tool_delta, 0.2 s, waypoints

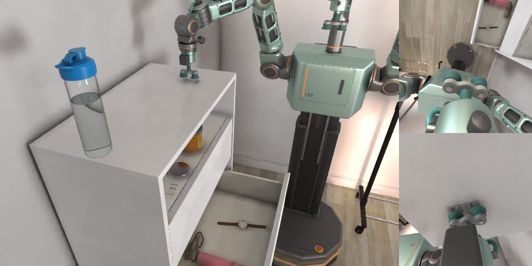R -52 446 1093, 0 100 -1, -93 0 36, 0. L 446 266 1037, 0 100 0, -91 0 41, 40. Camera 1794, -1 54 84, 100 3 0

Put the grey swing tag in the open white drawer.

R500503514499500500500 L500499500
